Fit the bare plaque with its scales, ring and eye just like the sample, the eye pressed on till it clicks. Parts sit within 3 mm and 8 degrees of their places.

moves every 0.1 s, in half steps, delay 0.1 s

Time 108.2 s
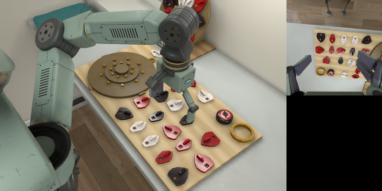C545 R518638379500600500437500578120e441607414

hold
B502503502
B507510507
B513521514
B519530520
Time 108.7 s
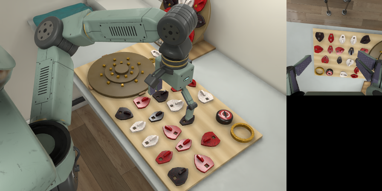C545 R516638385500600500436500577120e438607420

B521534523
B522533523
B519529520
B513521514
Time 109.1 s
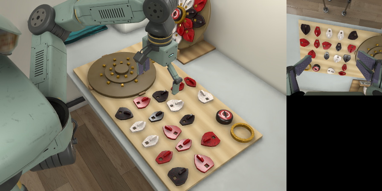C545 R508638409500600500431500573120e428607438

B507511507
hold
hold
hold
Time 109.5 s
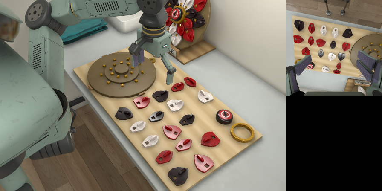C545 R507638413500600500430500572120e426607441

hold
hold
hold
R503504490500502500460
R509512475500502500460
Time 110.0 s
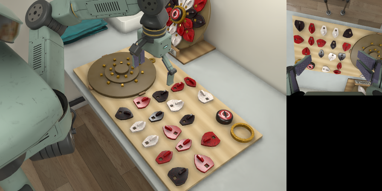C545 R507638413500600500431500572119e426607441

R520530445500506500460
R531546414500508500460
R539558391500510500460
R542566383500510500460e587482492
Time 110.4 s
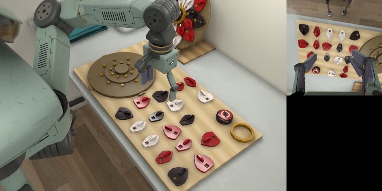C545 R513647397500600500434500575088e437606442

R542570383500510500460e609508496
R542574383498510499460e621526494
R541578388498510499460e622528485
R538582393498510499460e625542479
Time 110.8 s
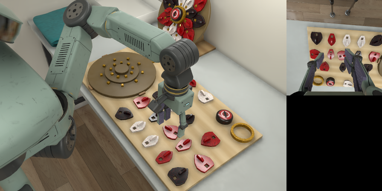C545 R522662374499600501440499580051e461608439

R530580411498510499467e608552481
R524574433498508499500e581540480
R515552462e545524486
R507528483499502497500e519516495
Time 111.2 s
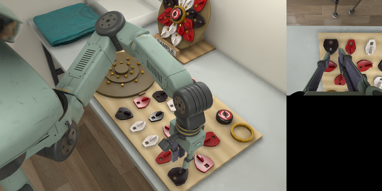C545 R527676359499600501444499583018e479615435

R503510495e505508499
hold
R500500500
hold
hold
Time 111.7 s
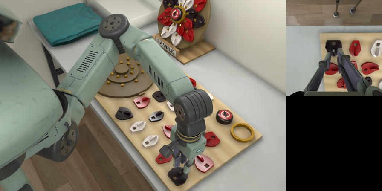C545 R527678359500600500445500583018e479616435

R501512498
R501522498500498500500
R501524498
R500520500500500500488
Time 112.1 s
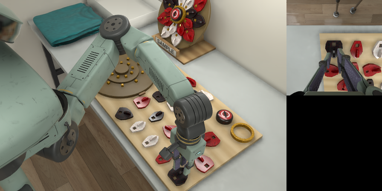C545 R527681358500600500444500583018e480618435

R500512500
R502506501
R502502501
hold
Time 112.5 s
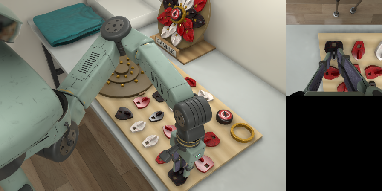C545 R527683358500600500444500583017e480619436

hold
hold
R500500500500500500497
hold
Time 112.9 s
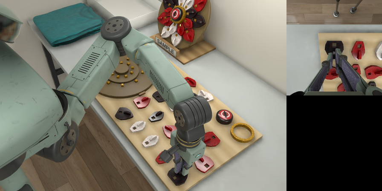C545 R527683358500600500444500583006e480619436

hold
hold
R500490500
R498474503
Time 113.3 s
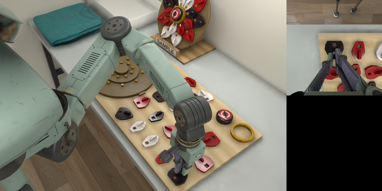C545 R527683358500600500444500583006e480618436

R489450528500498500500
R475436555500494500500
R461448588500482500500
R452468611500472500500
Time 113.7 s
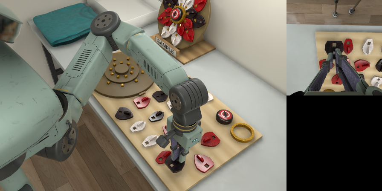C545 R523672369501600500439500580006e467615440

R448488622499466502500
R445496628501464503500
R445502623502462501500
R446502626502462501500
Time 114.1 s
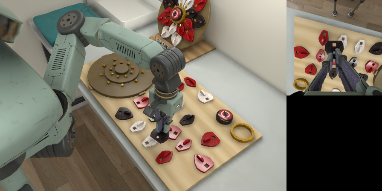C545 R511670394500600500421501562006e438620446

R446502626502462501500
R445502628502462501500
R445502628502462501500e396512480
R446500626501462503500
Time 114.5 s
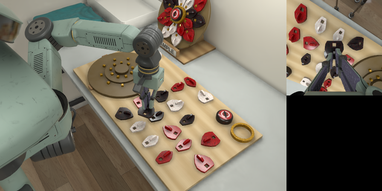C545 R500670420501600500408501539006e414624444

R445500628502460501500e418480467
R446502626500460500500e426472464
R446500626502462501500
R447500624502462501500
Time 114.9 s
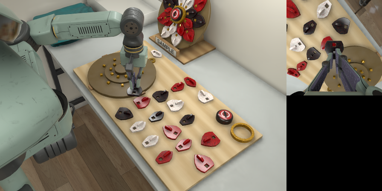C545 R488670445500600499401500513006e399621438

R447500629502462501500
R446502626502462501500
R447502629502462501500
R447502629502462501500
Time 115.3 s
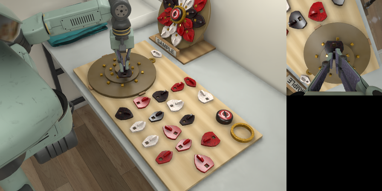C545 R477670471500600499401500485006e395623436

R448500627502462501500
R448504622502464501500
R456518604504472500500
R467532582504482500500
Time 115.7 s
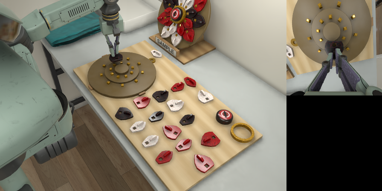C545 R466671495500600499407500462006e398624438

R485530547
R495524520502498501500
hold
R503504499
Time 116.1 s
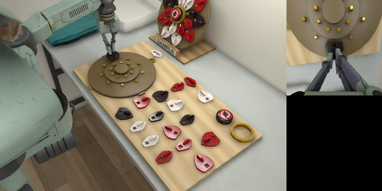C545 R463676501500600499409500459006e399626439

hold
hold
hold
R503506499
R504510500
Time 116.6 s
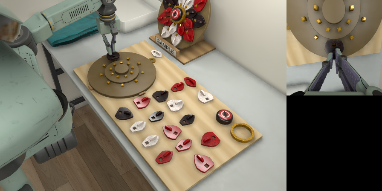C545 R464676501500600500409500459006e399626439

R503514499
R500514500
R500512500
R500510500
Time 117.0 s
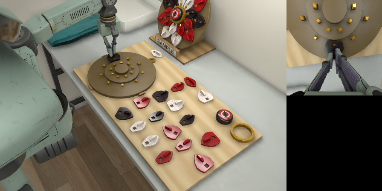C545 R464679501500600500409500459006e399628439

R500506500
R500502500
hold
hold
R500500500500500500509
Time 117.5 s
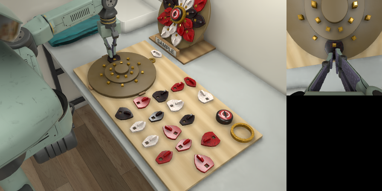C545 R464680501500600500409500459006e399628439

hold
hold
hold
hold
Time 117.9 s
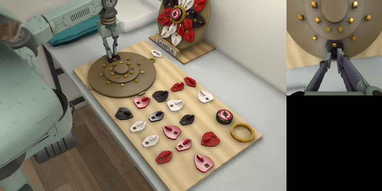C545 R464680501500600500409500459015e399628439

hold
R500488500
R503476495
R515458470500498500500
R533454438500496500504
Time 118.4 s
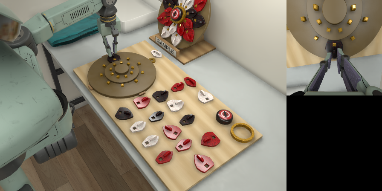C545 R465676499500600500409500459015e399626438

R548464408500490500500
R557486389500486500500
R561498383500482500500
R564500377498480499500
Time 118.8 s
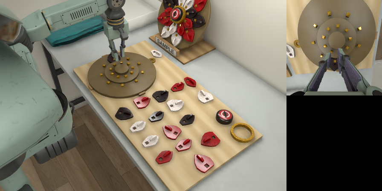C545 R477671478500600501413500450019e397621436

R564502380498480499500
R564502380498480499500
R566500377497480501500
R564500377497480501500
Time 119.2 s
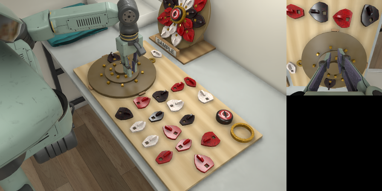C545 R490671453500600501421500439019e402617437

R564500377498480499500
R564500380498480499500
R565500378498480499500e573480517
R564500380498480499500e584500523
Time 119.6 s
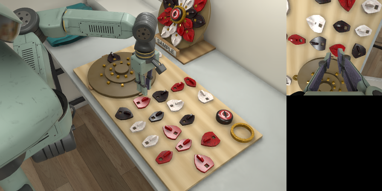C545 R503671428499600501430500428019e414611440

R564502377498480499500e596494518
R562506381498480499500e604500516
R551520403498486499500e595520515
R540532426498492499500e576524512
